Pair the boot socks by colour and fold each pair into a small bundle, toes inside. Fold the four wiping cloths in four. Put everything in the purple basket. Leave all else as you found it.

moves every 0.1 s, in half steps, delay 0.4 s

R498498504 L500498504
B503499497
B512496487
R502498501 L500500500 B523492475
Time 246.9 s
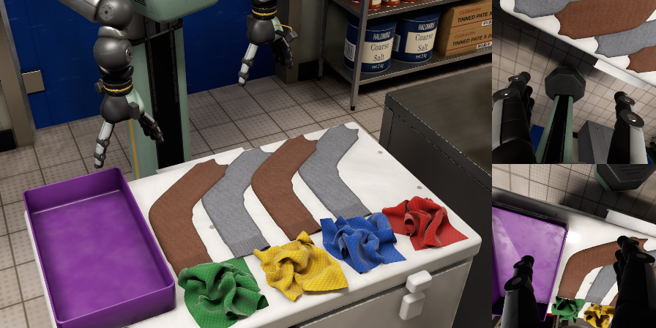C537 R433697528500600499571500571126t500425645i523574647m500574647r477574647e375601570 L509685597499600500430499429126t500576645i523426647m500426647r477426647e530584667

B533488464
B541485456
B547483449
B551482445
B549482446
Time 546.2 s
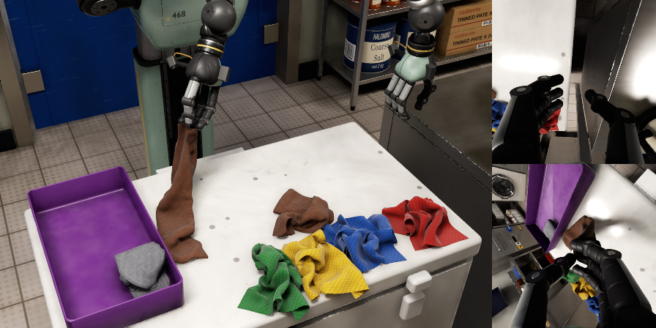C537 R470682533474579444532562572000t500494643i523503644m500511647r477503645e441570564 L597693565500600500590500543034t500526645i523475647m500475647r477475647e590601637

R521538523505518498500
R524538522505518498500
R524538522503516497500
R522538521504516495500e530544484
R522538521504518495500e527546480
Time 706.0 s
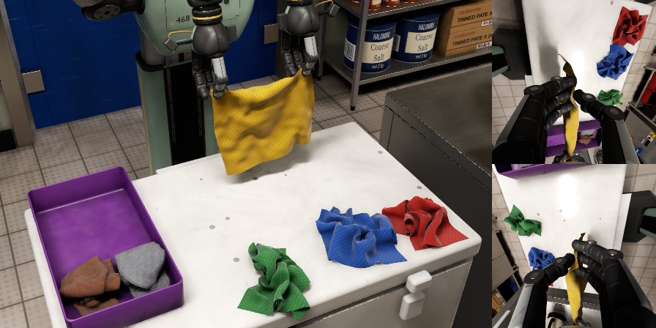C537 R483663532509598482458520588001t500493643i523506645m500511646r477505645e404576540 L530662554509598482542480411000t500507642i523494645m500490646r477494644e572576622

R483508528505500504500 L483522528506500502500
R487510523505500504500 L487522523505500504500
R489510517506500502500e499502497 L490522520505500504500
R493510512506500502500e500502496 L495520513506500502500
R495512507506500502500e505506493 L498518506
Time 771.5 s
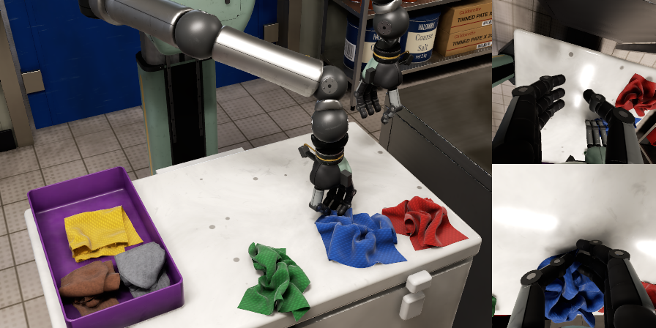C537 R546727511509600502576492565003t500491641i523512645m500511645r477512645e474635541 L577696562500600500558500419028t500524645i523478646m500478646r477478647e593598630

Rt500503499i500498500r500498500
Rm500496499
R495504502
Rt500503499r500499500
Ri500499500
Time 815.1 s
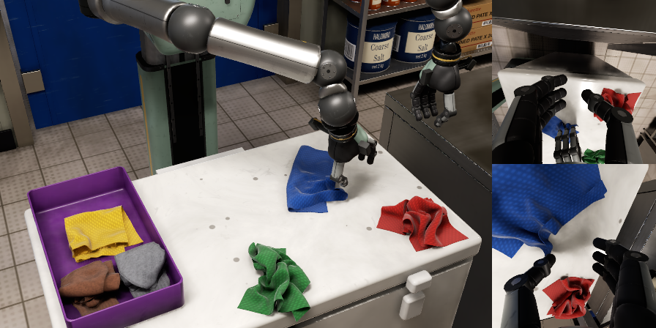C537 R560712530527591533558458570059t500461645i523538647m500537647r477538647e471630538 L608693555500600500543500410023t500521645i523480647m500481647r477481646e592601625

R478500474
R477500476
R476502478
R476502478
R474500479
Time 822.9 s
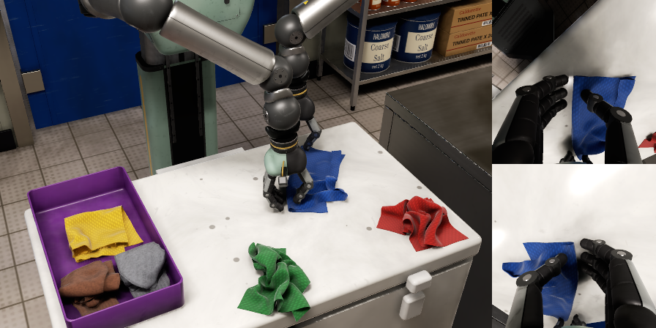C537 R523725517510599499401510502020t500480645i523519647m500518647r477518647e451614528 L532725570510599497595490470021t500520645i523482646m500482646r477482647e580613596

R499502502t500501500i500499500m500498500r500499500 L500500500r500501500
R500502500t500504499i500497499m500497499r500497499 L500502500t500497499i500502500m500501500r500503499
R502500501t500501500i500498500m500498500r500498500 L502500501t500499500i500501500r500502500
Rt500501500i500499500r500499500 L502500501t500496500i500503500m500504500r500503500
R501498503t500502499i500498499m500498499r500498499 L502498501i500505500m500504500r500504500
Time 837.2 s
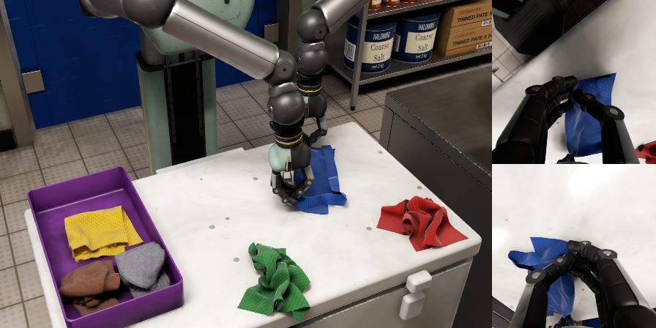C537 R526721517510599499401510502000t500492645i523499644m500509648r477498644e452612529 L536722571500600500598500478001t500507643i523495645m500489647r477494645e589614607

R510460495501516509500 L511458494500498500500t500494497m500508497
R504458495501516509500 L509458488
R500458496502516507500 L508458486500502500500r500501500e496474511
R495460496501516503500 L508458486500508500500
R490458494500516500500 L508456486501514498500
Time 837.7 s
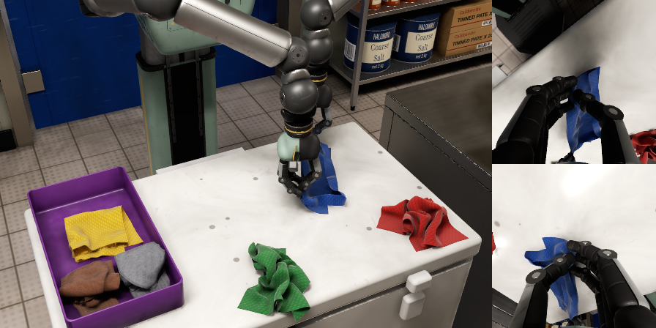C537 R529712516504600500401504515000t500492645i523499644m500509648r477498644e458609533 L539712570500600500598500479001t500507643i523496645m500489647r477495645e590609612

R484456492499516502500 L506456483501516498500i500501500
R478456489500516500500m500489496 L506456479500516500500
R476458489500516500500 L508460479500516500500
R474464490500516500500 L511464478500516500500
R474470490500518500500 L509470476500518500500
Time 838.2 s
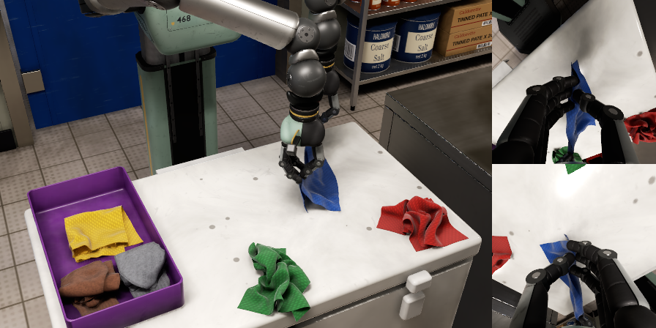C537 R529703515500600500404500528000t500492645i523499644m500509648r477498644e459605535 L542702566500600500596500472001t500507643i523496645m500489647r477496645e589604615

R472476489500520500500 L507474475500520500500
R469476490500524500500 L507476471501524498500
R467478491500524500500 L503480469501524498500e479482481
R463480490500524500500 L502480467500524500500
R461484491500526500500 L501482464500526500500
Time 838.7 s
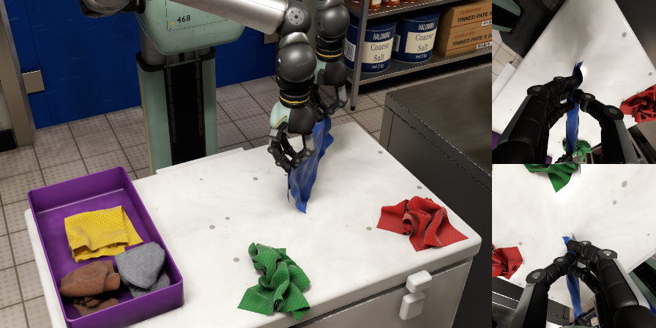C537 R523693512501600500410501543000t500493645i523499644m500509648r477498644e453600534 L545693560500600500590500457000t500507643i523497645m500489647r477496645e587599616

R462486494500526500500 L500486461500526500500
R462490494501524503500 L498490461500524500500
R462492494502524501500 L498494461500524500500
R464496495500526500500 L497496464498526499500
R463498496500526500500 L495498464498526499500
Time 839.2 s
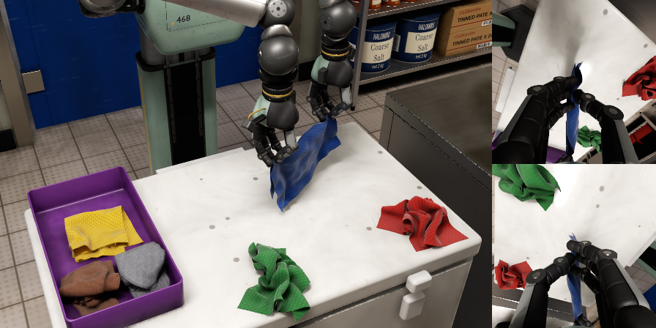C537 R514688509501600500422501563000t500493645i523499644m500509648r477498644e444597531 L547688550500600500578500437000t500507643i523497645m500489647r477496645e583595612

R464500499500526500500 L493500463500524500500
R465502502500526500500e474496494 L492500460500524500500
R463504501499524502500e476488501 L490502460498526499500
R465504502500524500500e475490499 L487504461498526499500
R471502502500520500500 L490504470500520500500
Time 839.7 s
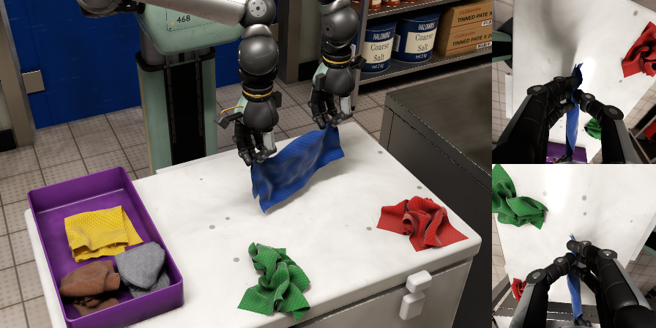C537 R504687507501600500439500580000t500493645i523499644m500509648r477498644e434597527 L546687539500600500561500421000t500507643i523497645m500489647r477496645e577594605

L492500486500510500500
L498500499
hold
R500498504
hold
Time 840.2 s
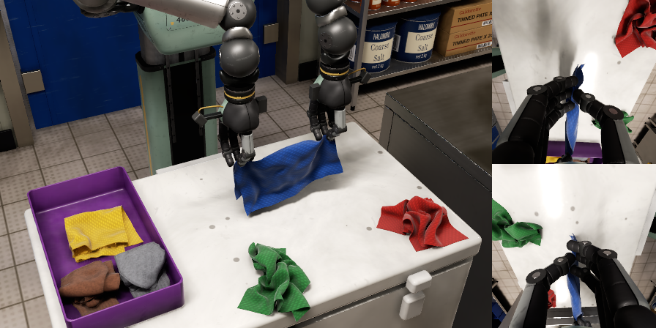C537 R496688507500600500457500590000t500493645i523499644m500509648r477498644e426595526 L544688530500600500543500410000t500507643i523497645m500489647r477496645e570594597

hold
L499498504
R499500504
hold
R499498504
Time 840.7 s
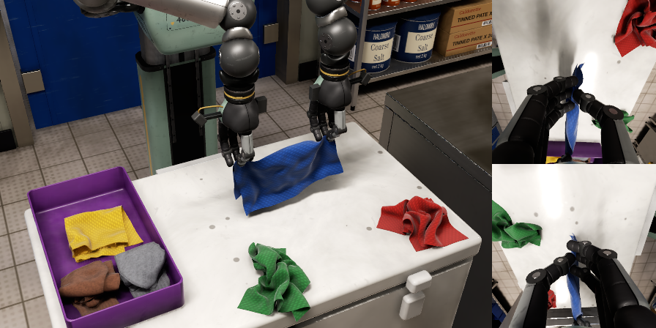C537 R496688507500600500457500590000t500493645i523499644m500509648r477498644e426595526 L544688529500600500543500410000t500507643i523497645m500489647r477496645e570594597

hold
hold
hold
hold
hold
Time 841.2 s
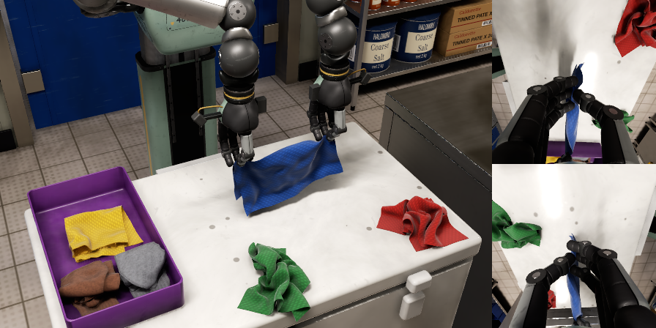C537 R496688507500600500457500590000t500493645i523499644m500509648r477498644e426595526 L544688530500600500543500410000t500507643i523497645m500489647r477496645e570594597

hold
hold
hold
R499500502 L499500502
R499506504498502499500 L499514502
R498516506496502499500 L502528501498500499500
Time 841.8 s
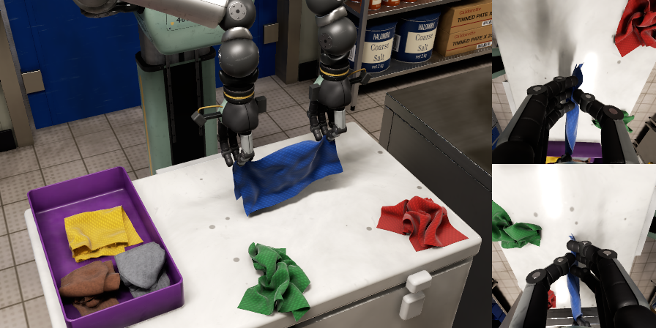C537 R496688507500600500457500590000t500493645i523499644m500509648r477498644e426595526 L544688530500600500543500410000t500507643i523497645m500489647r477496645e570594597

R498522506496500499500 L502536501496500499500
R497522507496500499500 L501536503494500498500
R495524509494500498500 L498534506494500498500e502514494
R493526512495500496500 L497532507494500498500
R492528514493500495500 L493530512493500495500
R491532518493500497500 L491530518493500495500
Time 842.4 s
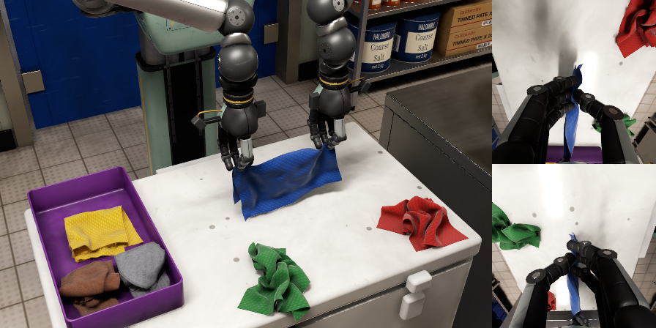C537 R496692508501600498457502590000t500493645i523499644m500509648r477498644e425597525 L544695529501600498543498410000t500507643i523497645m500489647r477496645e571597596

R490530520493500497500 L489526522493500497500
R489526522491500495500 L491524524491500496500
R488524525491500495500 L488522525491500496500
R487522527491500496500 L487520527491500496500
R487522527491500496500 L487520527491500496500
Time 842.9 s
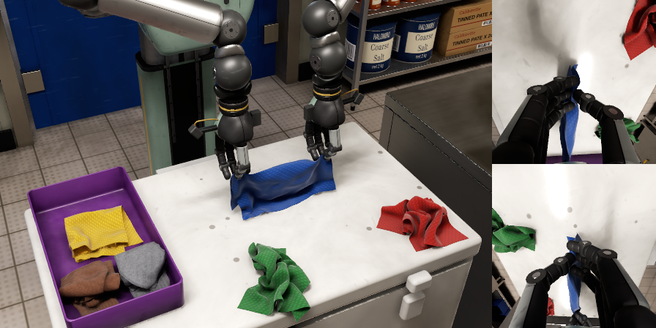C537 R494700511504600492458509590000t500493645i523499644m500509648r477498644e423600523 L543704532504600493543492410000t500507643i523497645m500489647r477496645e573600596

R487522529491500496500 L487520529491500495500
R487522529491500496500e501504498 L487518527491500495500
R485524528491500495500 L487520529491500496500
R487522527491500495500 L487520527491500496500
R487522527491500496500 L487520527489500496500
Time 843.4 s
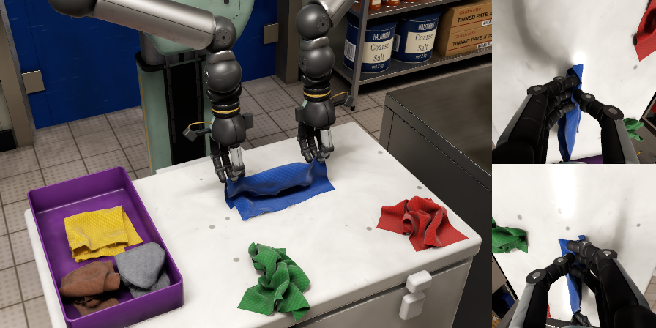C537 R491707517508598484458518589000t500493645i523499644m500509648r477498644e420603522 L540710538507598484542483411000t500507643i523497645m500489647r477496645e577603599

R487522527491500496500 L485518527490502494500
R487524527491500496500 L487518527491502495500
R485522528490500494500 L487518527491500496500e494506489
R485522528490500494500 L487518529491500496500
R486520531491500496500 L484516530491500495500
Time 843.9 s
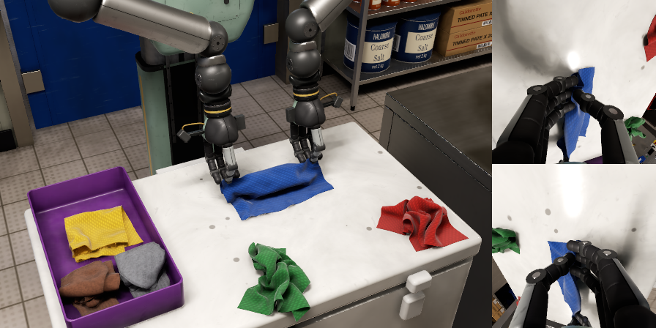C537 R488714524512596475459527587000t500493645i523499644m500509648r477498644e421605521 L537715545511596475542473413000t500507643i523497645m500489647r477496645e578605599

R487520529493500497500 L486516531493500495500
R487518529493500497500 L487514529493500497500
R487516527493500497500 L485512527493500497500
R493510519 L491506518494500498500
R495502507498500499500
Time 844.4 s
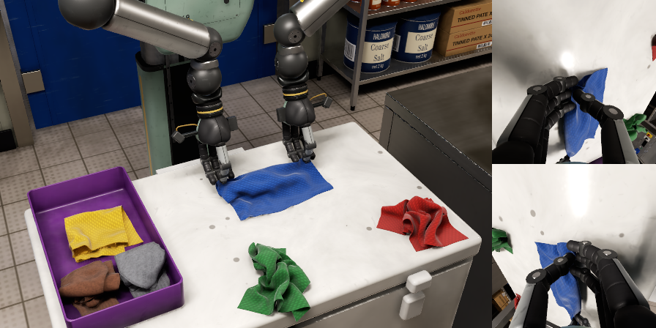C537 R485720531516593467461537584000t500493645i523499644m500509648r477498644e425609520 L533720553516593467540464416000t500507643i523497645m500489647r477496645e576607595

hold
R499498502
hold
hold
R499500502i500500501 L499500502
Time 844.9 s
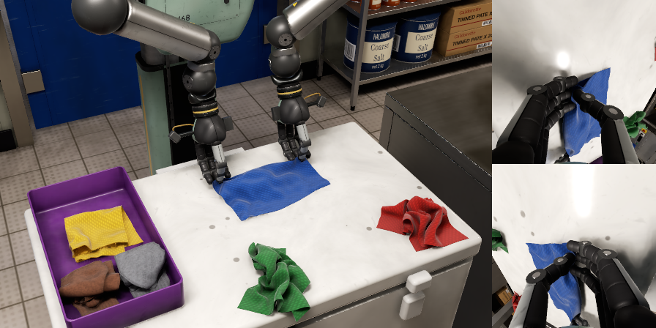C537 R483723536518591463461541583000t500493645i523499644m500509648r477498644e431611521 L532723557517591463539459417000t500507643i523497645m500489647r477496645e574609592

Rt500504497i500506502m500495497r500506501 Lt500499499i500495500m500504498r500496500
R497500503t500492499i500516502m500505498r500517502 L497500503t500510501i500487501m500495499r500487501
Rt500483501i500521502m500513499r500517502 L496500505t500517502i500482502m500489500r500482502
R498498506t500481501i500518501m500514499r500519501 Lt500517502i500484502m500488500
R497498507t500487501i500512501m500510500r500513501 L498498506r500491501
R497498507 L497498507t500506500
R497498507502500501500i500503500 L496498509
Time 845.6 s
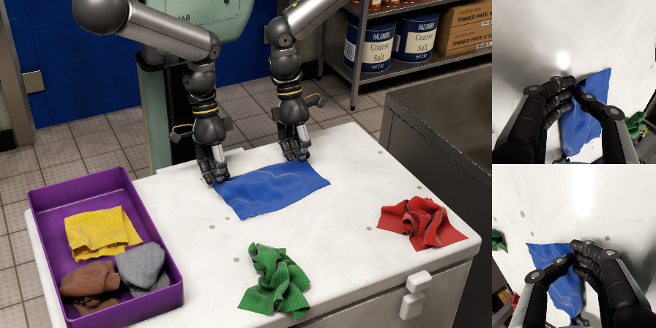C537 R483723536517591463461541583002t500491644i523507646m500511647r477507646e431611521 L531723557517592464539460417005t500510643i523490645m500488646r477489645e574609592

R496498511 L494498510502500501500
R493498512502500501500t500499500i500502500m500501500r500502500e501494503 L493498512t500502500i500498500m500498500r500498500
R492496514502500501500t500497500i500503500m500503500r500503500 L492496514504500501500t500502500i500497500r500497500
R492496516504500501500 L492494516504500501500t500502500i500498500m500498500
R491494518505500504500t500498500m500502500 L491492518504500501500
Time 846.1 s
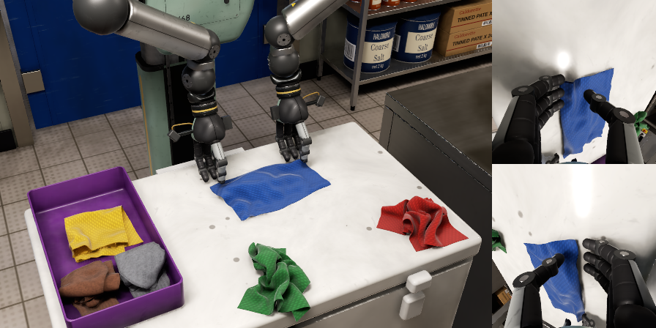C537 R482723537517592464461540583029t500475645i523522647m500523646r477523647e431611521 L531723559517592464539460417030t500525645i523477647m500477646r477477647e574610592

R491490518505500504500i500501500m500501500r500501500 L491492518506500502500t500502500i500499500m500498500r500499500
R494486517506500502500t500496500i500505500m500504500r500504500 L492488516507500503500t500505500i500495500m500495500r500495500
R494480515507500503500t500495500i500505500m500505500r500505500 L495482513507500503500t500505500m500495500
R494470510509500504500 L496470509507500503500e507472520
R496460505509500504500t500499500i500501500m500501500r500501500 L497458507509500504500t500498500i500503500m500502500r500503500
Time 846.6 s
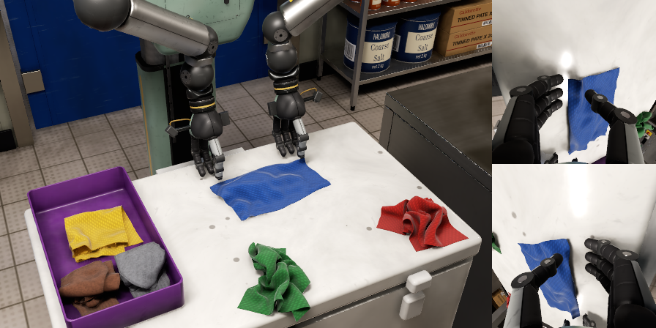C537 R480722541515593467460536584035t500473645i523525647m500525647r477525647e432609522 L529722563516593468540464416035t500527645i523475647m500475646r477474647e574608592

R497460501509506504500t500497500i500503500m500503500r500503500 L500456504509500504500t500495500i500506500m500505500r500505500
R501462498510514502500t500496500i500503500m500503500r500503500 L508460501509500505500r500505500
R504468489511522500500i500503500 L527464497509498505500t500495500i500504500m500505500r500504500
R505470481511528498500t500498500 L545464496509498504500m500501500
R506472474511530498500 L559466493509500504500t500499500m500501500
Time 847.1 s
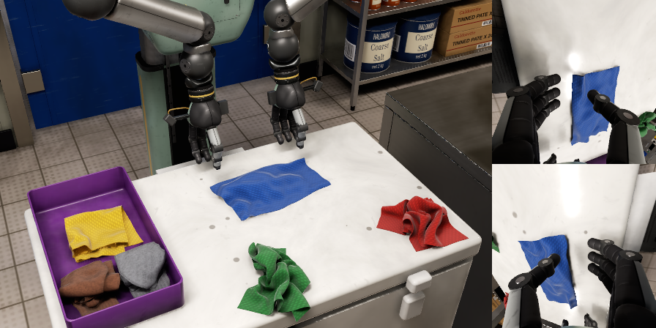C537 R479715544513596474460529587043t500469645i523530647m500530647r477530647e427605522 L528715565513596474541471413041t500530645i523472647m500471647r477472647e575603596

R507474471511528500500 L567468492509500504500t500498500i500502500m500501500r500502500
R507478471511528500500e480492503 L572472491509500504500t500499500i500500499r500501500e533496560
R507480471509530499500 L575474490509500504500i500502500r500502500e527496553
R506484474509530499500 L568478485507500503500t500497500i500503500m500504500r500503500
R504486478509528499500 L560482484507500503500i500502500m500501500r500502500
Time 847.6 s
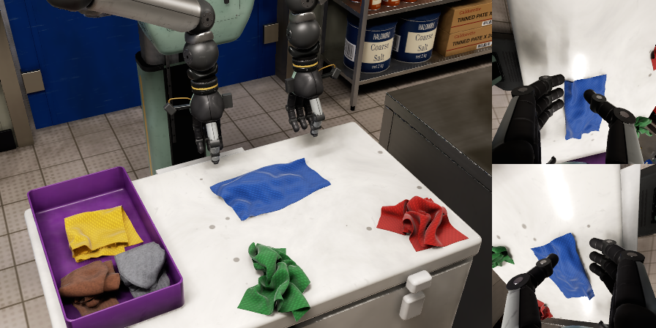C537 R480707539508598482481519596049t500466645i523533647m500533647r477532647e418601523 L538705564509598482542480411031t500525645i523477647m500476646r477477647e584598610

R504488478508530501500 L558484482507500503500t500499500
R505490481508530501500 L558484482507500503500m500500501
R505490482508530501500 L559486480507500503500t500496499i500503499m500503499r500503499
R505490482507530503500 L561486476506498502500t500499500i500501500m500501500r500501500
R505490481506530502500 L559488474506498502500t500499500m500501500
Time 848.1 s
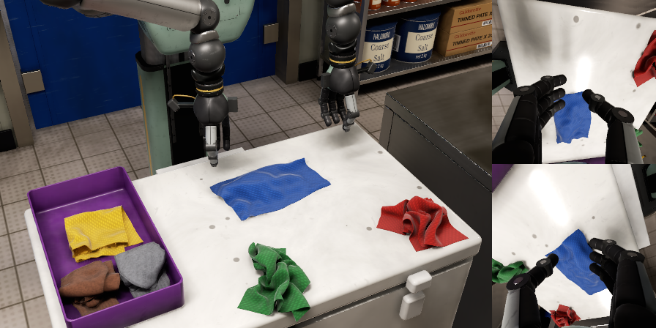C537 R482702532505599489508510599049t500466645i523533647m500533647r477532647e414600523 L557700560505599490542489410026t500522645i523480647m500478646r477479647e590598623

R505492482506528500500 L559490474507500503500t500496499i500502500m500503500r500502500e488496476
R505494482508528501500 L559492469507500503500t500500501i500500501m500501500r500500501
R504496484508528501500 L557494468506500502500i500499500r500499500
R503498493504518501500 L532498483t500502501i500499500r500499500
L510496495501500498500
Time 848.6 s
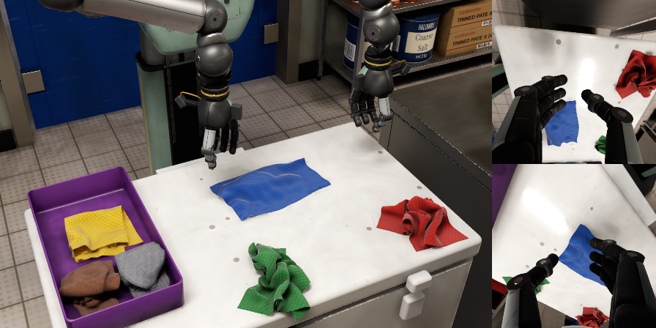C537 R484700526501600496535504594049t500466645i523533647m500533647r477532647e414601522 L574697553501600496543496410024t500521644i523481646m500479647r477480647e591599624

R497498503
hold
L497498501500500500500
hold
R500500500 L497500501
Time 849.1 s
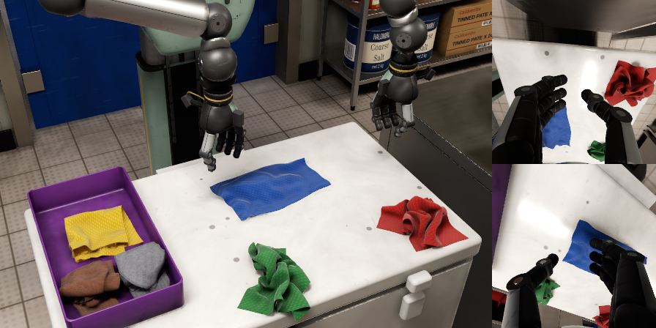C537 R485700524500600500550500587049t500466645i523533647m500533647r477533647e415603522 L584696548500600500543500410023t500521645i523481646m500481646r477480647e589599619

R500500500
hold
R497498501
hold
hold
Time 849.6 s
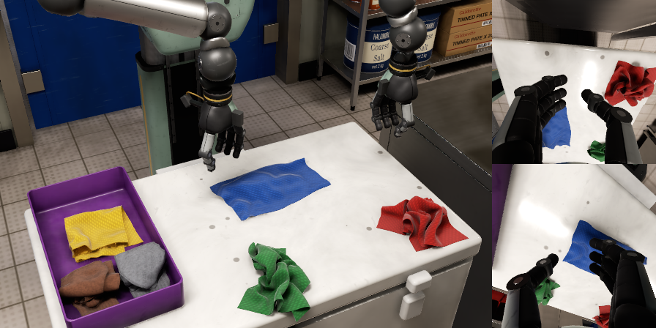C537 R485700523500600500549500587049t500466645i523533647m500533647r477533647e415603522 L583696548500600500543500410023t500521645i523481646m500481646r477480647e589599619

R493508497500490494500
R489518496498482489500
R485522494499478487500e459512495
R485522494499476485500
R486520492499478487500
R488522493499478487500
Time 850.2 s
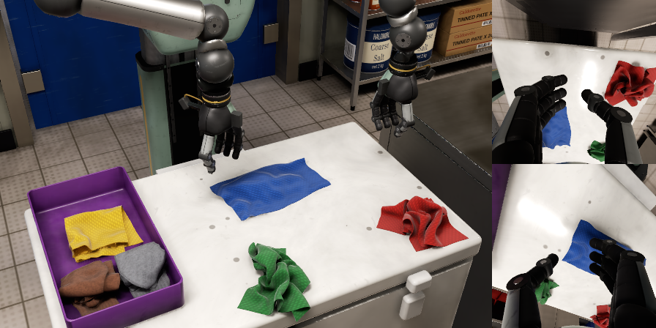C537 R484701523502600500545499589049t500466645i523533647m500533647r477533647e413603521 L584696548500600500543500410023t500521645i523481646m500481646r477480647e589599619

R488522493499478487500
R485522494499478487500
R487520495497476486500
R487522495497476486500
R488522493499478487500
